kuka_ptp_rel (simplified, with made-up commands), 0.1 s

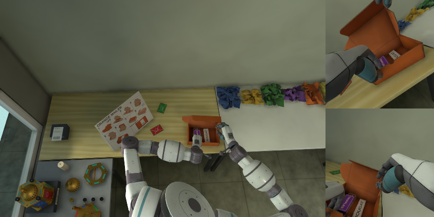R joints 64 56 -60 121 16 -36 69, 713 -103 1042, 43 42 -80, 81 21 54, 8, tips 21 44 152, 30 75 154, 6 71 154. L joints 75 33 -87 117 9 -94 94, 639 21 873, 21 5 -98, -96 -20 -21, 7, tips 21 -50 152, 30 -78 154, 6 -77 154. Torso joints 513. Base. Camera -18 67 2578, 45 15 -88, 29 -96 -1

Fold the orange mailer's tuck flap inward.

R: PTP_REL {A1 0.83, A2 -0.01, A3 -0.57, A4 0.28, A5 1.83, A6 -2.00, A7 -1.03}
R: GRIP(22.2)
R: SET_index({index_x 0.0, index_y -1.4, index_z -0.1})
L: PTP_REL {A1 0.50, A2 0.04, A3 0.51, A4 0.65, A5 0.71, A6 -0.72, A7 -0.36}
L: GRIP(22.3)
L: SET_index({index_x 0.0, index_y 1.1, index_z -0.1})
L: SET_middle({middle_x 0.0, middle_y 1.1, middle_z 0.9})
